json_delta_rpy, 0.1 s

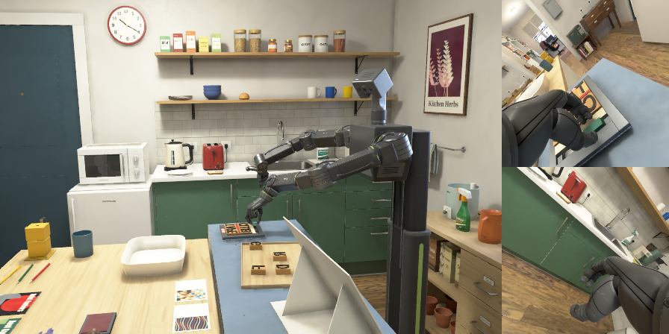R 455 -682 93, -4 -13 -99, -25 -96 14, 38, tips 13 14 104, 20 64 105, 5 64 105, -9 34 55, -18 33 50. L 585 -121 45, 0 0 -100, -100 0 0, 21, tips 13 -23 104, 20 -56 105, 5 -56 105, -8 -34 54, -18 -33 47. Base. Camera 877 1715 610, -15 -98 -16, -99 15 -1

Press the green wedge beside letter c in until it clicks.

{"left": {"position": {"x": -3.6, "y": 0.2, "z": -0.4}, "grip": 0.25, "little": {"little_x": 0.0, "little_y": 0.2, "little_z": 1.1}}}
